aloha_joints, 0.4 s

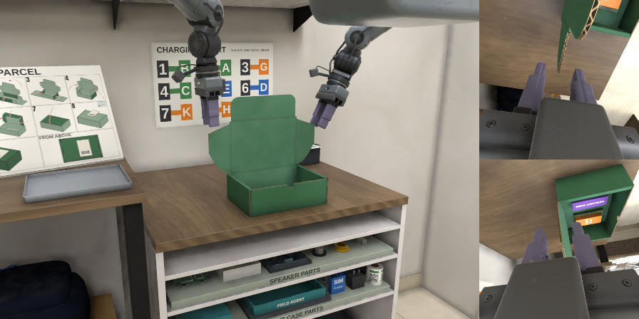R joints 93 53 -124 93 -37 19 -129, 501 -256 206, 5 47 -88, -99 13 1, 35. L joints 90 18 -109 77 -70 7 55, 542 99 237, -2 -5 -100, -100 10 1, 35. Torso joints 637. Base. Camera -471 575 414, 84 -47 -25, -49 -87 -1
[1.571, 0.313, -1.899, 1.345, -1.215, 0.115, 0.951, 0.38, 1.620, 0.924, -2.167, 1.628, -0.649, 0.330, -2.254, 0.37, 0.637, 0.000, 0.000, 0.000]

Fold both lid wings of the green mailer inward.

[1.524, 0.287, -1.927, 1.305, -1.166, 0.084, 0.952, 0.15, 1.541, 0.862, -2.158, 1.573, -0.594, 0.306, -2.246, 0.15, 0.635, 0.000, 0.000, 0.000]
